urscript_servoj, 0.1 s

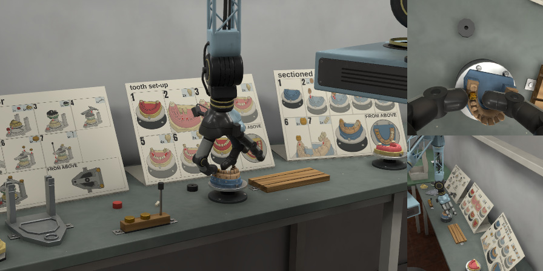R joints -23 51 0 129 -123 11 -119, 520 144 77, 15 -12 -98, -8 -99 10, 16, tips 0 -21 158, 30 124 157, 0 19 160, -30 124 157. Torso joints 712. Camera -631 1381 600, 68 -69 -25, -71 -70 1
servoj([-0.4022, 0.8948, -0.0046, 2.2595, -2.1545, 0.1943, -2.0805])
rq_move(228)
set_thumb([0.000, -0.021, 0.158])
set_index([0.030, 0.124, 0.157])
set_middle([0.000, 0.019, 0.160])
set_ring([-0.030, 0.124, 0.157])
set_torso([0.712])

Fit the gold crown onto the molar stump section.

servoj([-0.3956, 0.8581, -0.0021, 2.2829, -2.1579, 0.1919, -2.0821])
rq_move(216)
set_thumb([0.000, -0.024, 0.158])
set_index([0.030, 0.125, 0.157])
set_middle([0.000, 0.022, 0.160])
set_ring([-0.030, 0.125, 0.157])
